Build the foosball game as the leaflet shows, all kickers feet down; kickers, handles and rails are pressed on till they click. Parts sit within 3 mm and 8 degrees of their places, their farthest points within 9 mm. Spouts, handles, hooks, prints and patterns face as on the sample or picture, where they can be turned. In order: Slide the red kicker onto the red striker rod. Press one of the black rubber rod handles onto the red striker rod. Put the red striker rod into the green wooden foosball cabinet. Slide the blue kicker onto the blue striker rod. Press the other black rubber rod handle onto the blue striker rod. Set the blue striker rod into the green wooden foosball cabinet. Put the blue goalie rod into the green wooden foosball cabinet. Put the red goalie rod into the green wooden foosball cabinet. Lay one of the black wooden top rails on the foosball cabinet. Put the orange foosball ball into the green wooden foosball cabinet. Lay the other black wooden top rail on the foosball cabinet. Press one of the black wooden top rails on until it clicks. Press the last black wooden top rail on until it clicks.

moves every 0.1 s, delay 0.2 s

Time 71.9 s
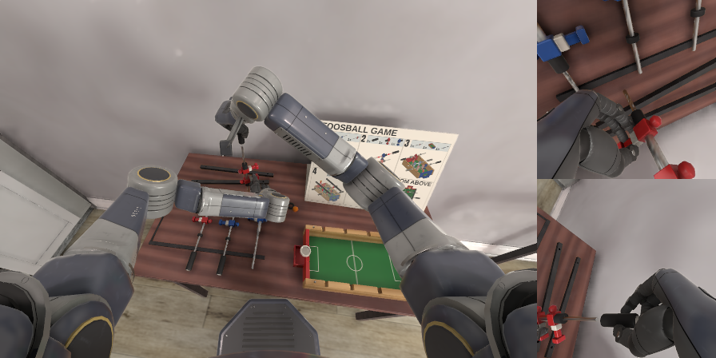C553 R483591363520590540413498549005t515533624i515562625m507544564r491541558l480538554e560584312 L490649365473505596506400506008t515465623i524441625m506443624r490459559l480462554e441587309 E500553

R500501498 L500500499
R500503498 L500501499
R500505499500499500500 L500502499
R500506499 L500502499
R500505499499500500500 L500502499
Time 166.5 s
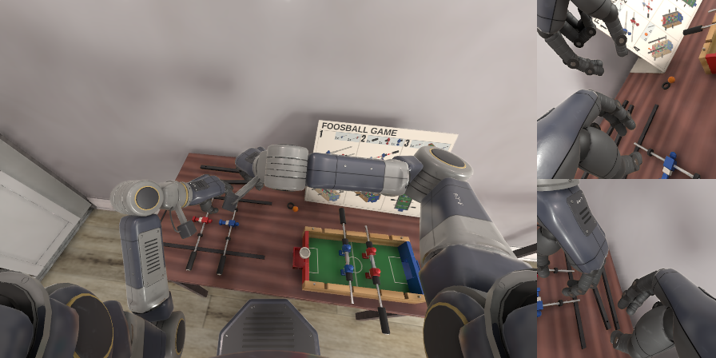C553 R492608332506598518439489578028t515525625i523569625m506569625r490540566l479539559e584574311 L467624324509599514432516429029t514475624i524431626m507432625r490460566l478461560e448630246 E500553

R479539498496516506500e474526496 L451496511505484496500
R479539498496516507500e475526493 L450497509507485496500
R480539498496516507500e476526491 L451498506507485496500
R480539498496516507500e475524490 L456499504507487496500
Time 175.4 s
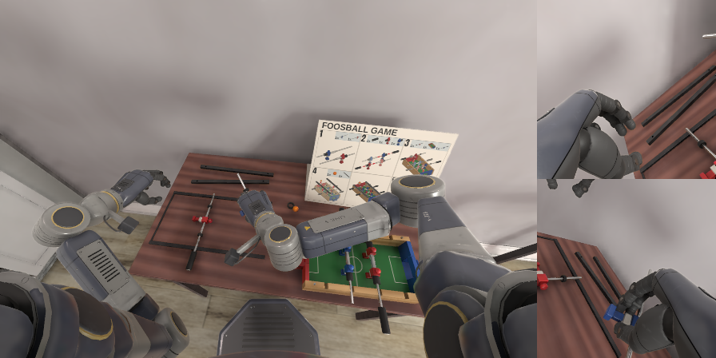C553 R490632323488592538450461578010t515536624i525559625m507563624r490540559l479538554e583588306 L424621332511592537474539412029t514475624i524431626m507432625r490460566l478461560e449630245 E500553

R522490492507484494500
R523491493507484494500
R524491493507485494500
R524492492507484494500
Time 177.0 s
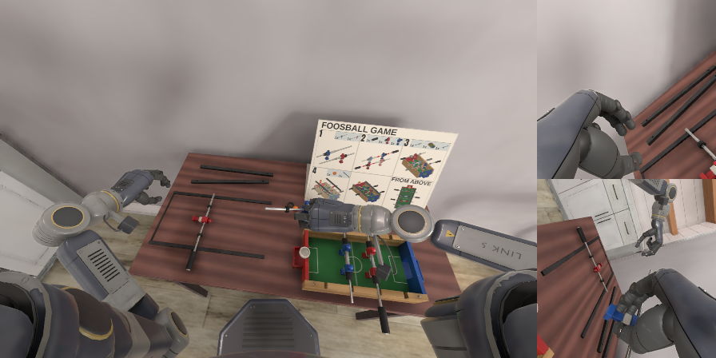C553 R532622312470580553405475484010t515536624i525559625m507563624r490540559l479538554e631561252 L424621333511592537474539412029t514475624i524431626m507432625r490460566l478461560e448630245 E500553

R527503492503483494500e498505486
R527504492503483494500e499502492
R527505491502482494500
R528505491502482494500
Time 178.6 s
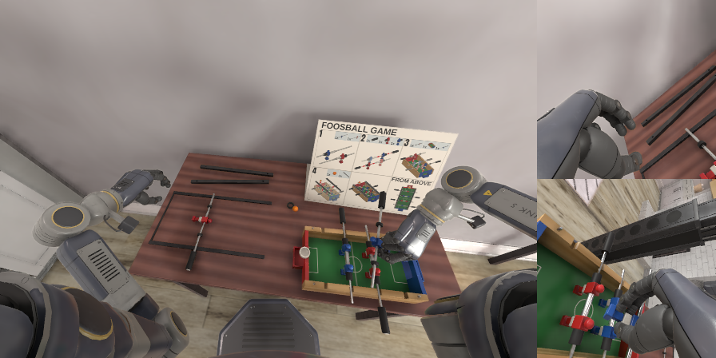C553 R585636297462591518465504406010t515536624i525559625m507563624r490540559l479538554e632557248 L424621333511592537474539412029t514475624i524431626m507432625r490460566l478461560e448630245 E500553

R520508493498492494500
hold
hold
hold
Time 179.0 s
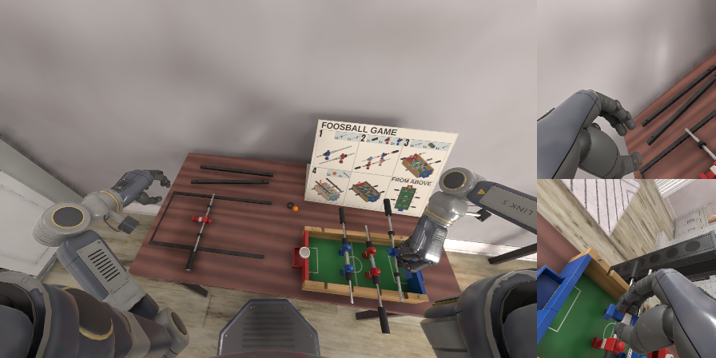C553 R597641294469595509481503402010t515536624i525559625m507563624r490540559l479538554e631555253 L424621333511592537474539412029t514475624i524431626m507432625r490460566l478461560e448630245 E500553

hold
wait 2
R498499499
hold
hold
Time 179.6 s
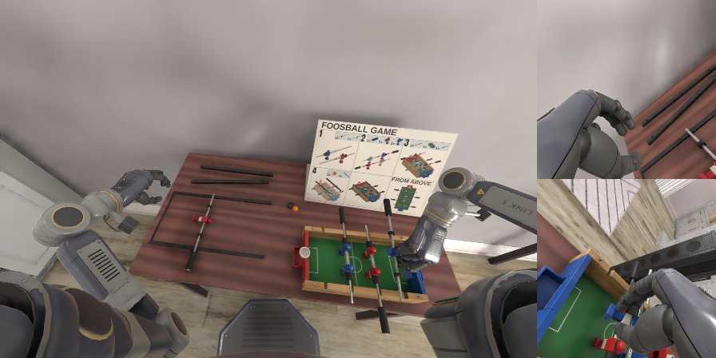C553 R597641294469595509481503402010t515536624i525559625m507563624r490540559l479538554e631554253 L424621333511592537474539412029t514475624i524431626m507432625r490460566l478461560e448630245 E500553

hold
R510508496498496497500
R520517494497493494500
R517519495498494495500
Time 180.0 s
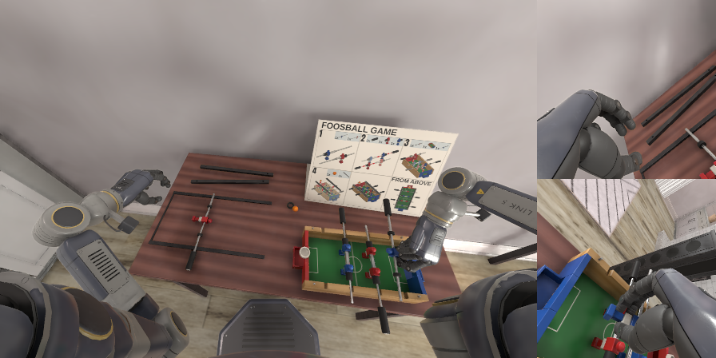C553 R597641294470595508481503402010t515536624i525559625m507563624r490540559l479538554e631554253 L424621333511592537474539412029t514475624i524431626m507432625r490460566l478461560e448630245 E500553

R510517496499496497500
R505513497499498498500
R501508498
R499503499
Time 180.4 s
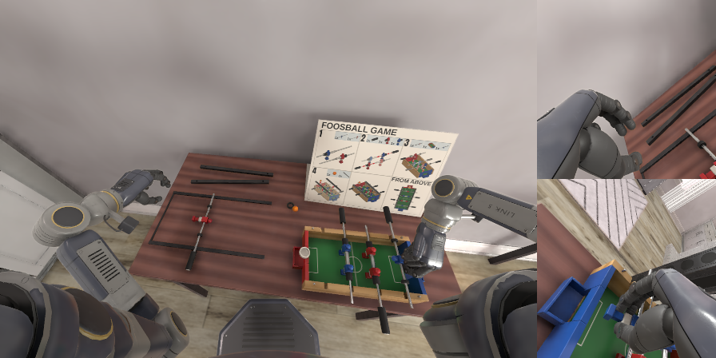C553 R604649292475597503489500401010t515536624i525559625m507563624r490540559l479538554e631557257 L424621333511592537474539412029t514475624i524431626m507432625r490460566l478461560e448630245 E500553

hold
hold
hold
R499500499501500497500
R499501499501499495500
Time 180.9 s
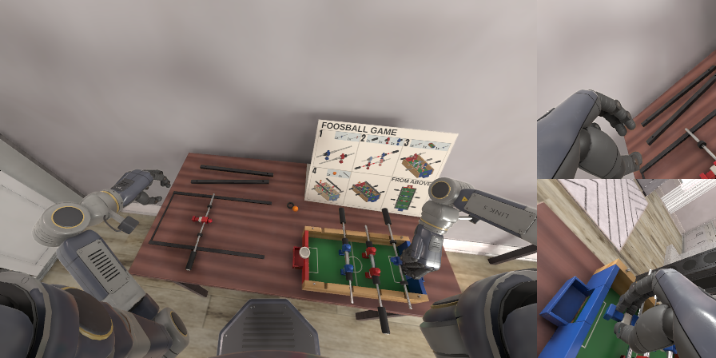C553 R604651292476597502490500401010t515536624i525559625m507563624r490540559l479538554e631558258 L424621333511592537474539412029t514475624i524431626m507432625r490460566l478461560e448630245 E500553

R501502499501499495500
R502504499
R503506499500500498500
R503507499
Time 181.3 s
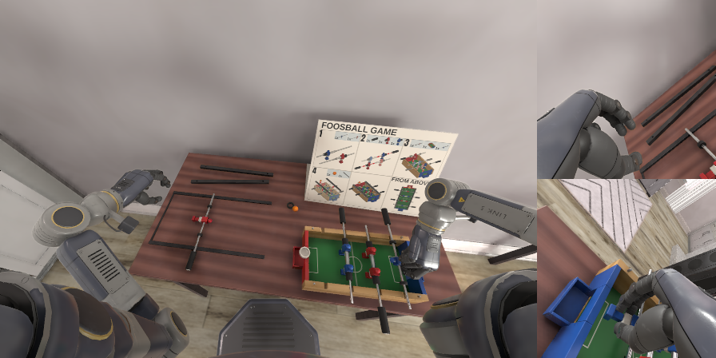C553 R605652292481598503491501400010t515536624i525559625m507563624r490540559l479538554e631557258 L424621333511592537474539412029t514475624i524431626m507432625r490460566l478461560e448630245 E500553

R501507499
R500506499
R499505499
R499503499
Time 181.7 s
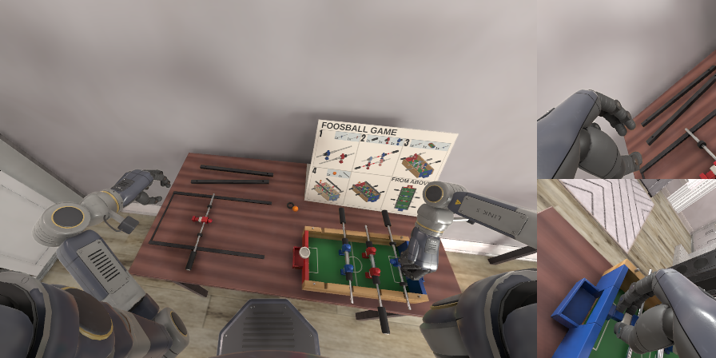C553 R606655292483598503491501400010t515536624i525559625m507563624r490540559l479538554e630559259 L424621333511592537474539412029t514475624i524431626m507432625r490460566l478461560e448630245 E500553

hold
hold
Rt503525489i497486495m499488495
Rt501509497i499495498m500496498
Rt500499500i500501500m500501500
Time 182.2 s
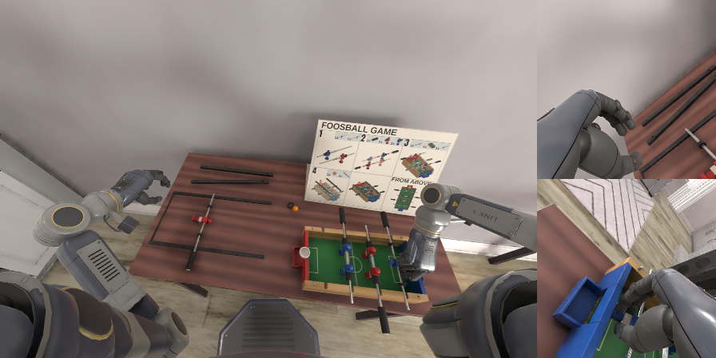C553 R606657292483598503491501400010t515536624i525559625m507563624r490540559l479538554e630560260 L424621333511592537474539412029t514475624i524431626m507432625r490460566l478461560e448630245 E500553

R500500499t500498500i500502500m500502500
Rt500498500i500504500m500503500
Rt500497500i500504500m500504500
R499499499t500490500i500508500m499509501r500500502l500500503
Rt500491500m499506501r500500504
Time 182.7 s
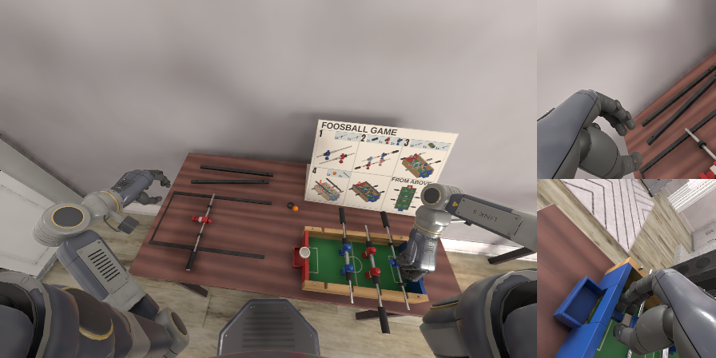C553 R606657292483598503491502400015t515533624i525562625m508565624r490540559l479538554e630560260 L424621333511592537474539412029t514475624i524431626m507432625r490460566l478461560e448630245 E500553

Ri499505500m499502501
Rt500498500m499498500l500500502
Rr500500502
Rr500500502
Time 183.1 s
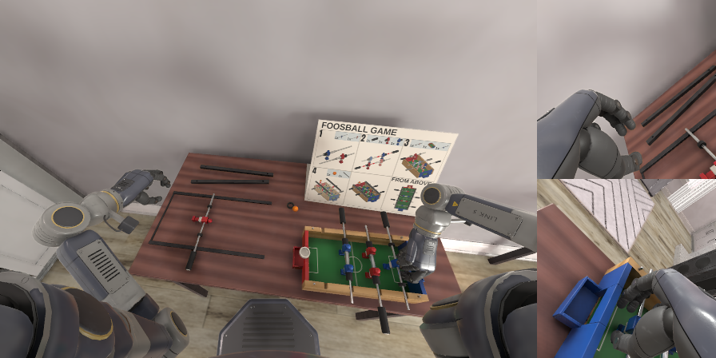C553 R606657292483598503491502400031t515524624i524569625m507572625r490540563l479538557e630560260 L424621333511592537474539412029t514475624i524431626m507432625r490460566l478461560e448630245 E500553

Rr500500502l500501501
Rr500500502
Rl500501501
hold
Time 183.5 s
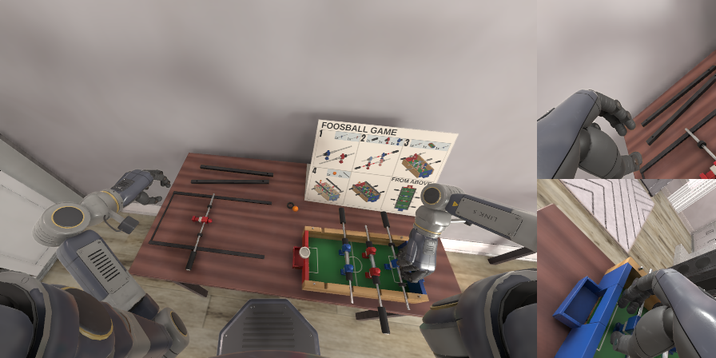C553 R606657292483598503491502400031t515524624i524570625m506570625r490540565l479538558e630560260 L424621333511592537474539412029t514475624i524431626m507432625r490460566l478461560e448630245 E500553

Rl500500501
hold
hold
hold
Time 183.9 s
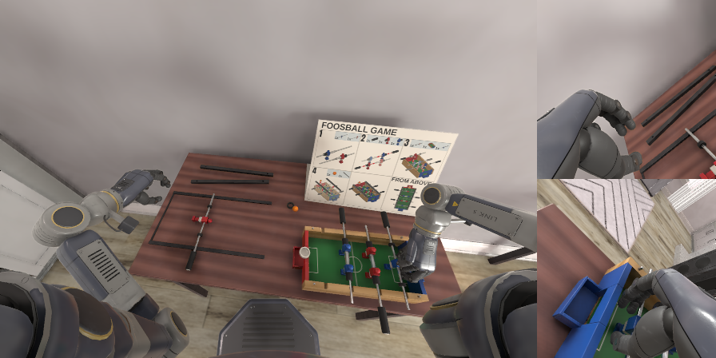C553 R606657292483598503491502400031t515524624i524570625m506570625r490540566l478539559e630560260 L424621333511592537474539412029t514475624i524431626m507432625r490460566l478461560e448630245 E500553

hold
hold
hold
hold
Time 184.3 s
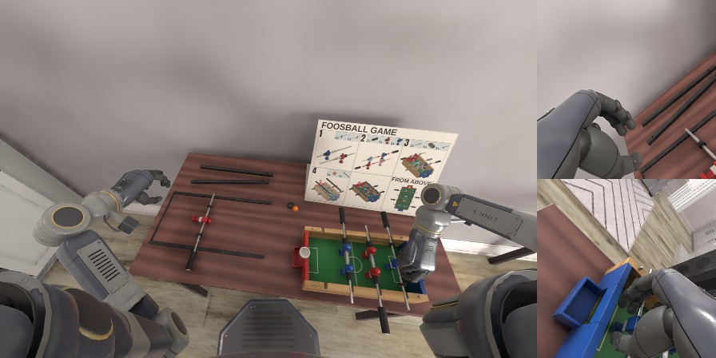C553 R606657292483598503491502400031t515524624i524570625m506570625r490540566l478539560e630560260 L424621333511592537474539412029t514475624i524431626m507432625r490460566l478461560e448630245 E500553

hold
hold
hold
hold
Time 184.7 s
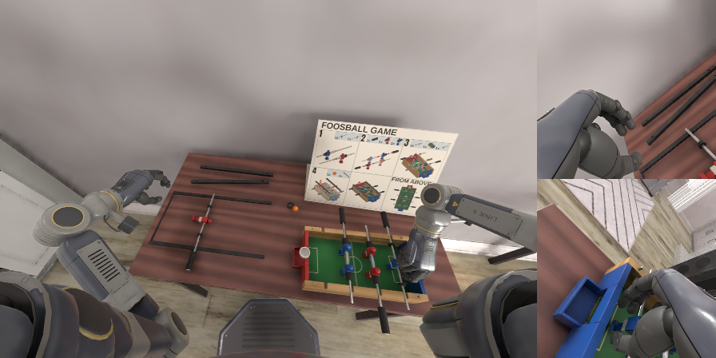C553 R606657292483598503491502400031t515524624i524570625m506570625r490540566l478539560e630560260 L424621333511592537474539412029t514475624i524431626m507432625r490460566l478461560e448630245 E500553

hold
hold
R500497499t500501500
R500494499t501506499i500497499m500498499r500500499l501500499 L498500499
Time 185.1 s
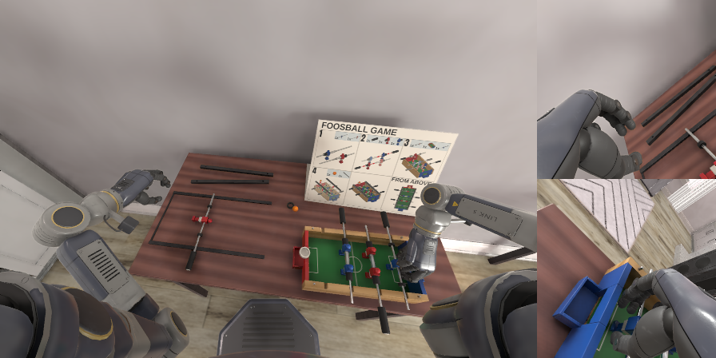C553 R606657292483598503491502400031t515524624i524570625m506570625r490540566l478539560e630560260 L424621333511592537474539412029t514475624i524431626m507432625r490460566l478461560e448630245 E500553

R500489499t500501500i500499500m500501500r500501500l501500500 L497500499
R500484499t500504500i500498500m500498500r500500499e501494496 L496499499
R497478500500501501500t500498501i500501501m500500501r500500501 L495499499
R493475501500502502500t500498500 L495500499
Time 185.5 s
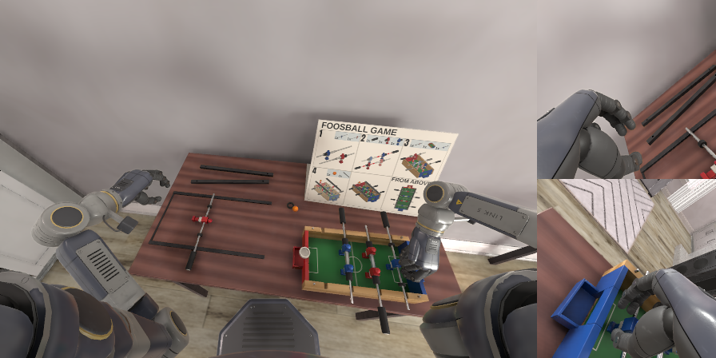C553 R606653292483598503491502400027t515527624i524568625m506570625r490540566l479539559e630558259 L423621333511592537474539412029t514475624i524431626m507432625r490460566l478461560e448630245 E500553

R485475503499505504500 L495500499
R476478505498509505500 L495500499
R468482506498512507500 L495500499
R464485508499514508500 L495500499
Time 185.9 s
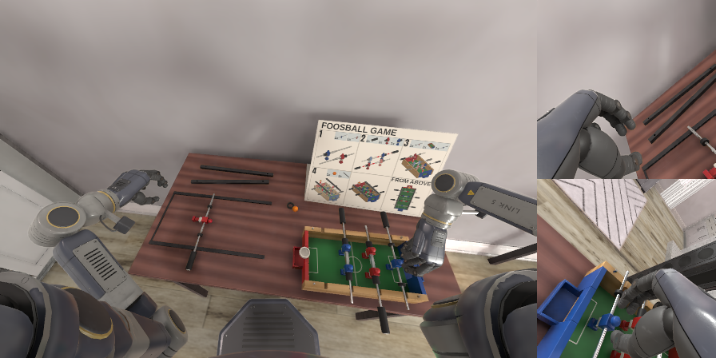C553 R601643293479598503485500401029t515525624i524569626m506569626r490540566l479539560e631554257 L421621333511592537474539412029t514475624i524431626m507432625r490460566l478461560e447630246 E500553

R464489508499515508500 L495499499
R465492507498516507500 L495499498
R466493507498517507500 L495500498
R467494507499517507500 L495500499
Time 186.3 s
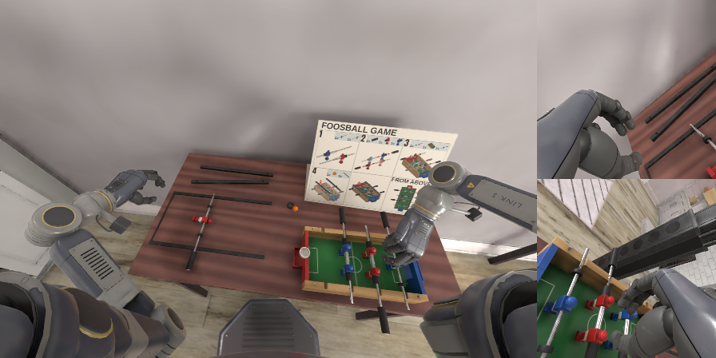C553 R586637297469595506464495407029t515525624i524569626m506569626r490540566l479539560e631556256 L419621333511592537474539412029t514475624i524431626m507432625r490460566l478461560e446630247 E500553

R468496507499517506500 L495500499
R469497507498517505500 L495500499
R469497506498517506500 L495499499
R470498506498517505500 L495499499
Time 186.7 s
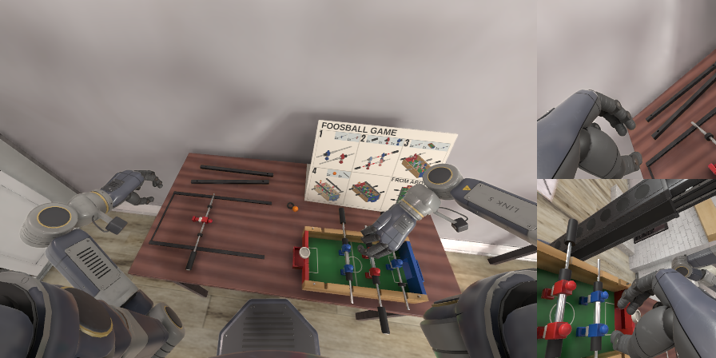C553 R571635300463592513442488420029t515525624i524569626m506569626r490540566l479539560e631560255 L417622332511592537474539412029t514475624i524431626m507432625r490460566l478461560e445629247 E500553

R471499506497517505500 L496500499
R471499506497517505500 L496500499
R471500506497517505500 L495500499
R471500506496517504500 L495500499
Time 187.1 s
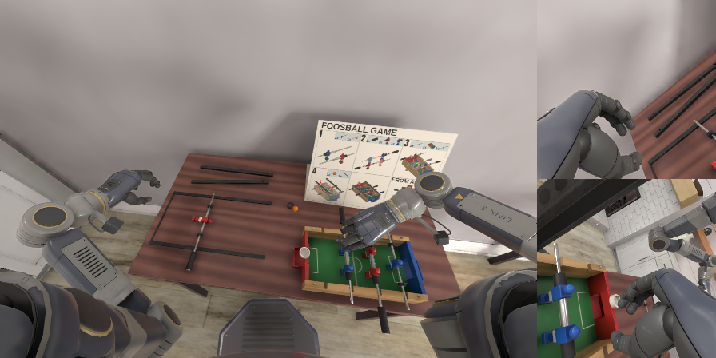C553 R558634304461590518424479438029t515525624i524569626m506569626r490540566l479539560e631565252 L416622332511592537474539412029t514475624i524431626m507432625r490460566l478461560e444629248 E500553

R470501506496517504500e498513497 L495499499
R470501506496517504500e497515498 L495499499
R471502506496517504500e497513500 L495500499
R471502506496516504500 L495500499
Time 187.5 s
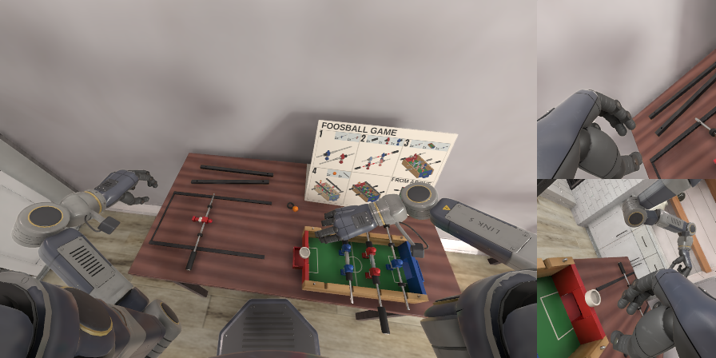C553 R545635307461589523412471461029t515525624i524569626m506569626r490540566l479539560e630570251 L414621332511592537474539412029t514475624i524431626m507432625r490460566l478461560e443629249 E500553

R471502506495516504500 L496499499
R471503506495517504500 L496500499
R471503506495517504500 L495500499
R470504506495516504500 L495499499
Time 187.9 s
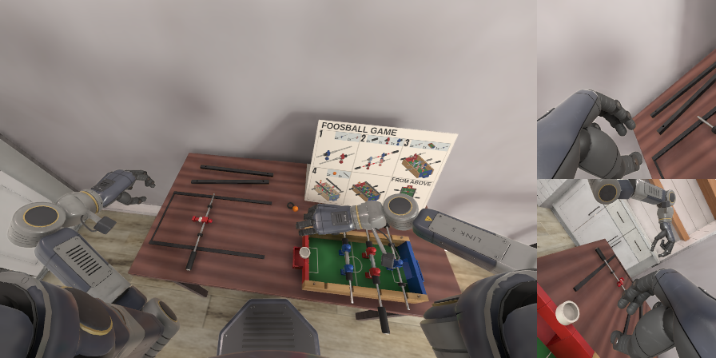C553 R532636310462589526408464487029t515525624i524569626m506569626r490540566l479539560e629575253 L412621332511592537474539412029t514475624i524431626m507432625r490460566l478461560e442629250 E500553

R470504507495516504500 L496499499
R471504507494517504500 L496500499e495499499
R470504507494516504500 L496500499
R469505508494516504500 L495500499
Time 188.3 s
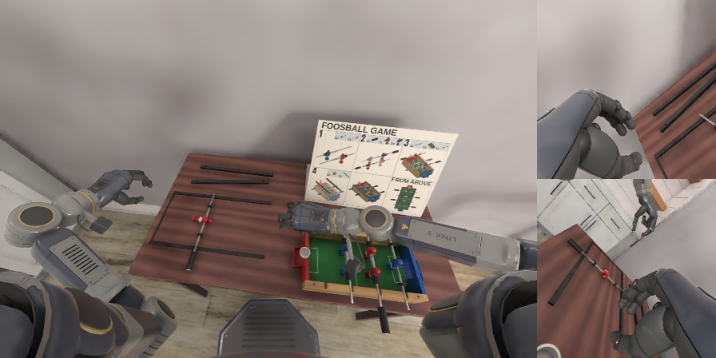C553 R519638313463589527410459514029t515525624i524569626m506569626r490540566l479539560e626575265 L410621332511592537474539412029t514475624i524431626m507432625r490460566l478461560e441629250 E500553

R469505508494516504500 L495500499
R470506508493517504500 L495499498
R470507508493517504500 L496499498
R470506508493516504500e465517529 L496499499
